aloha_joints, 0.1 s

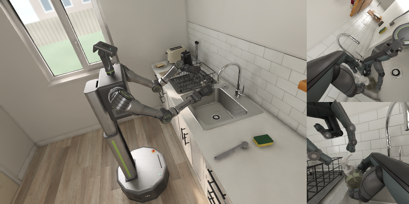R joints 40 -11 61 29 -22 9, 855 100 980, 42 71 -56, 87 -14 48, 54, tips 18 13 148, 25 85 149, 5 85 149, -15 77 144, -33 81 130. L joints 43 11 92 39 -75 -34, 800 122 1079, 43 -14 -89, -55 74 -38, 43, tips 18 -25 148, 28 -86 149, 7 -86 149, -12 -48 78, -26 -47 71. Torso joints 807. Camera 215 -1166 1880, 7 82 -57, 96 -21 -19
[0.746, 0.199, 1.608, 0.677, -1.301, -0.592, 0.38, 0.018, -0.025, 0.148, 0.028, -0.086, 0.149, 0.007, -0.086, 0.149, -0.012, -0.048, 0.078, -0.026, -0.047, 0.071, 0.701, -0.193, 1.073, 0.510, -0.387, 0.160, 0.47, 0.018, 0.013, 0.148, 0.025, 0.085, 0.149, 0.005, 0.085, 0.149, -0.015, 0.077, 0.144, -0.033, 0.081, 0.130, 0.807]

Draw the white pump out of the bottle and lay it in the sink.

[0.851, 0.262, 1.415, 0.966, -1.448, -1.077, 0.38, 0.018, -0.025, 0.148, 0.028, -0.087, 0.149, 0.007, -0.086, 0.149, -0.012, -0.048, 0.078, -0.026, -0.047, 0.070, 0.700, -0.193, 1.076, 0.510, -0.388, 0.160, 0.34, 0.019, 0.048, 0.141, 0.024, 0.067, 0.145, 0.005, 0.072, 0.145, -0.015, 0.074, 0.143, -0.033, 0.081, 0.130, 0.807]
